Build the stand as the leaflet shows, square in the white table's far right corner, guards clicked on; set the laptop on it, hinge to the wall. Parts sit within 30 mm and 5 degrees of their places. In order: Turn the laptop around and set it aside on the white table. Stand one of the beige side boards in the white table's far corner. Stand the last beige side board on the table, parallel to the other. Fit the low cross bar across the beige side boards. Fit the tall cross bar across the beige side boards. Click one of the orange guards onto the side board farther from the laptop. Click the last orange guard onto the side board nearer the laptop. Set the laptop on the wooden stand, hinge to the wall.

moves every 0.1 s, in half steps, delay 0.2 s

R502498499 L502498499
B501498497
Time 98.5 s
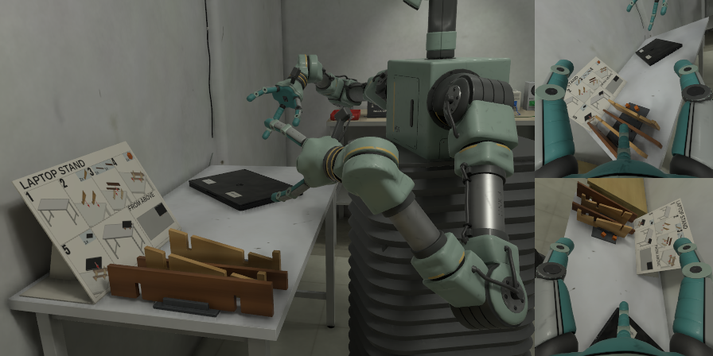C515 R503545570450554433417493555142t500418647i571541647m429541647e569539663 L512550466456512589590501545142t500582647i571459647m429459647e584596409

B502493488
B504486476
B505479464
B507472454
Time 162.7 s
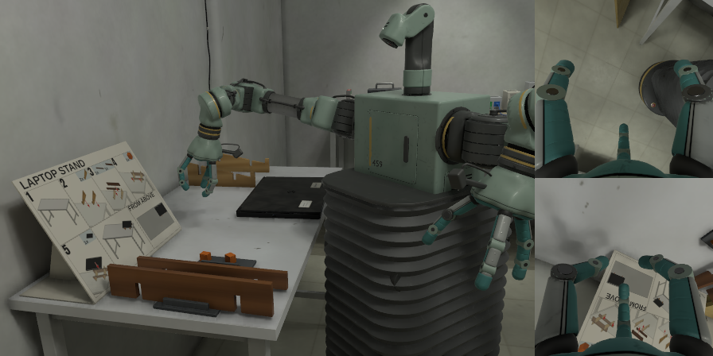C515 R451589552473596508470499405049t500467646i528516647m472517646e482533618 L578581408466594498438480576142t500582647i570459647m429459646e664547402

R528516355
R529518357499500498500
R531520358
R532522360499502498500
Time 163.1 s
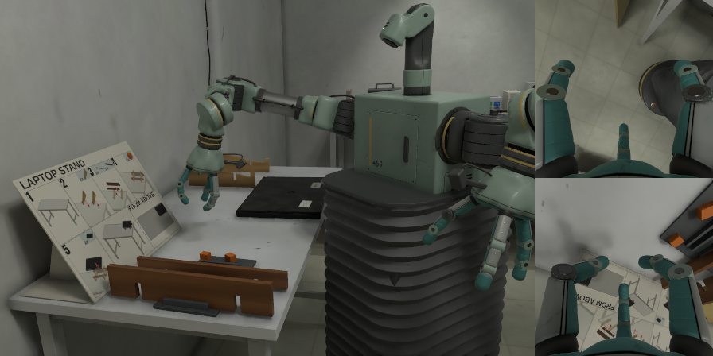C515 R454591528475596508470500405049t500467646i528516647m472517646e474529596 L578581408466594498438480576142t500582647i570459647m429459646e664547402

R532524360
R533524361499500498500
R532526364498500496500
R533524375
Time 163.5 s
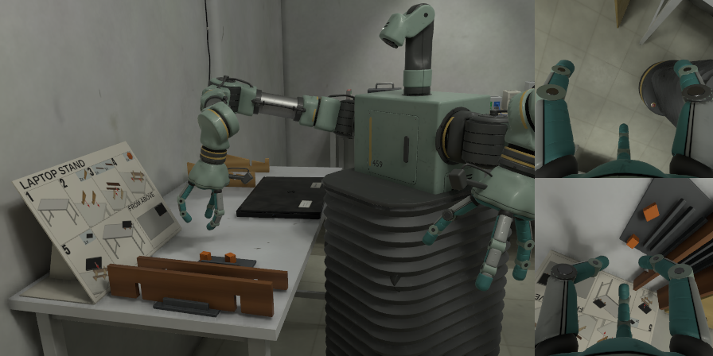C515 R459595505476597508469500405049t500467646i528516647m472517646e471528573 L578581408466594498438480576142t500582647i570459647m429459646e664547402

R530522387
R525518407
R519514427
R512508455
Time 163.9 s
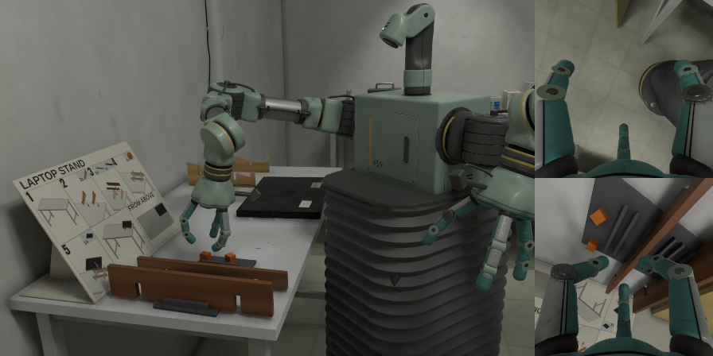C515 R464599485478597508469501405049t500467646i528516647m472517646e473530551 L578581408466594498438480576142t500582647i570459647m429459646e665547402

hold
hold
hold
hold
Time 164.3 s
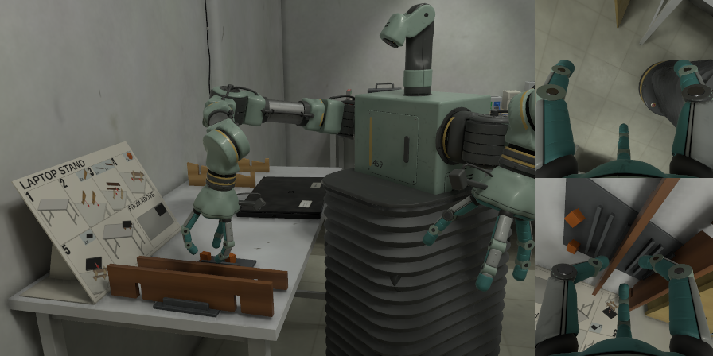C515 R466601477478597508469501405049t500467646i528516647m472517646e476532542 L578581408466594498438480576142t500582647i570459647m429459646e664547402

hold
hold
R500498504
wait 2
R493514510501500502500t500505500i495497500m504498500
R487532515503500505500
R485548516t500505500m504498500
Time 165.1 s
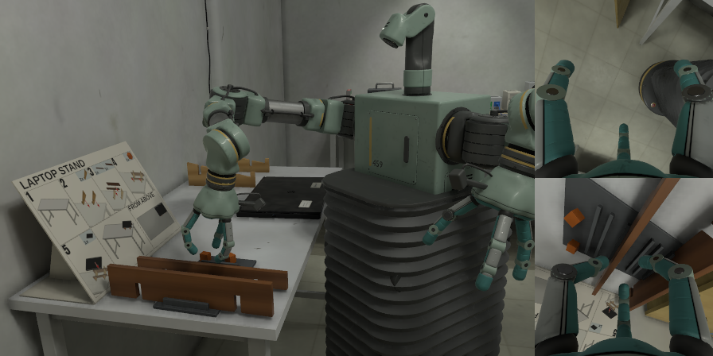C515 R466601477477597508469500405049t500467646i528516647m472517646e475532542 L578581408466594498439480576142t500582647i570459647m429459646e664547402

R489552514503500505500t500505500i495497500m504497500e493546503
R494552511t500505500i495497500m504497500e494546501
R499544507t500505500i495497500m504498500
R501530506t500505500i495497500m504498500
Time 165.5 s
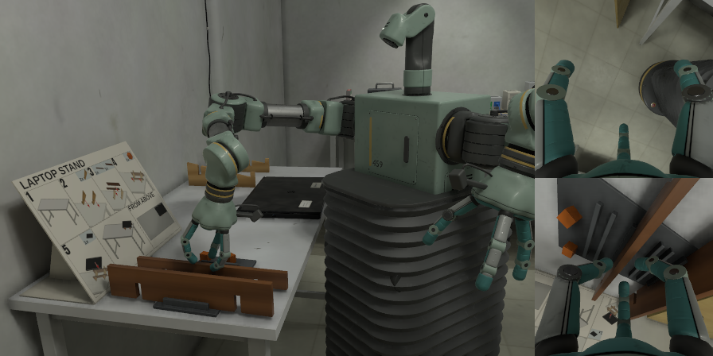C515 R464608479475596509469501405036t500474646i522513647m477514646e475536543 L578581408466594498438480576142t500582647i570459647m429459646e664547402

Rt500505500i495497500m504498500
Rt500505500i495497500m504498500
Rt500505500i496498500m504498500
Rt500505500i496498500m504497500
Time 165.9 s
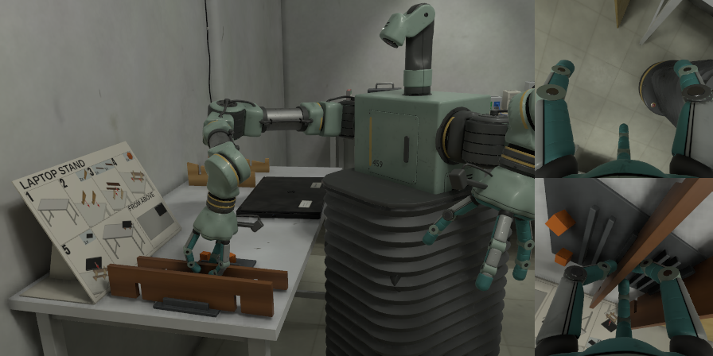C515 R464613479474596509469501405023t500481646i515509646m481511647e474541543 L578581408466594498439480576142t500582647i570459647m429459646e665547402

R499500503t500499500i501500500m504497500
Rm504497500
Rt500499499m505497499
Rm505497500
Rm505497500
